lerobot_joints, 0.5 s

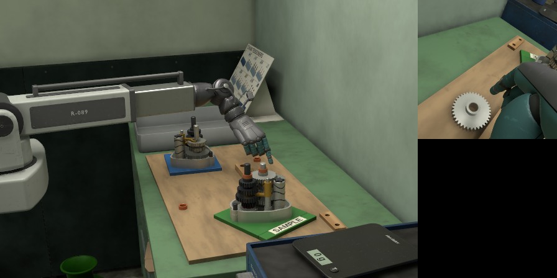R joints -12 88 163 -35 -72 97, 779 61 88, 27 12 -95, 30 -95 -4, 58, tips 15 -6 122, 15 99 120, 6 36 86, -8 31 78, -18 32 70. Torso joints 680. Base. Camera 305 -1556 695, 18 93 -31, 98 -20 -4
{"j1.pos": -12.3, "j2.pos": 88.2, "j3.pos": 163.3, "j4.pos": -35.2, "j5.pos": -71.8, "j6.pos": 97.4, "grip.pos": 62, "thumb_x.pos": 15.1, "thumb_y.pos": -5.5, "thumb_z.pos": 122.3, "index_x.pos": 15.2, "index_y.pos": 99.2, "index_z.pos": 119.9, "middle_x.pos": 6.4, "middle_y.pos": 36.0, "middle_z.pos": 86.4, "ring_x.pos": -8.4, "ring_y.pos": 31.5, "ring_z.pos": 78.4, "little_x.pos": -18.3, "little_y.pos": 32.2, "little_z.pos": 70.4, "t1.pos": 679.6, "forward.pos": 0.0, "left.pos": 0.0, "turn_left.pos": 0.0}

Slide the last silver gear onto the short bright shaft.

{"j1.pos": -8.3, "j2.pos": 85.1, "j3.pos": 184.6, "j4.pos": -35.0, "j5.pos": -66.1, "j6.pos": 95.5, "grip.pos": 62, "thumb_x.pos": 14.8, "thumb_y.pos": -5.1, "thumb_z.pos": 122.3, "index_x.pos": 15.3, "index_y.pos": 99.2, "index_z.pos": 120.1, "middle_x.pos": 6.2, "middle_y.pos": 35.9, "middle_z.pos": 85.7, "ring_x.pos": -8.4, "ring_y.pos": 31.4, "ring_z.pos": 78.2, "little_x.pos": -17.8, "little_y.pos": 31.6, "little_z.pos": 70.4, "t1.pos": 679.7, "forward.pos": 0.1, "left.pos": -0.1, "turn_left.pos": 0.0}
